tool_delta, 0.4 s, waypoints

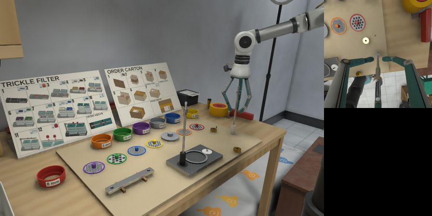R 335 347 984, 0 100 0, 100 0 5, 31, tips 0 -22 199, 19 11 200, -19 11 199. Base. Camera 1301, 1 33 94, 100 -2 0

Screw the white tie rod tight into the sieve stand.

R500500530500500500485t500508498i490494497m509495497 B500500500
